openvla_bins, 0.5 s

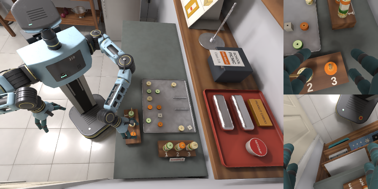R -461 120 755, -8 48 87, 41 -78 47, 112, tips 19 -66 131, 19 66 131, -19 66 131, -19 -66 131. L -49 211 860, 57 47 67, -13 86 -49, 62, tips 19 39 132, 19 -39 131, -19 -39 131, -19 39 131. Base. Camera 1027, 8 -48 -87

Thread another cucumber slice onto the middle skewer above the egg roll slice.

128 128 128 128 128 128 255 128 128 128 128 128 128 128 128 128 128 128 128 150 56 139 130 115 102 142 128 128 128 128 128 128 128 128 128 128 128 128 128 128 128
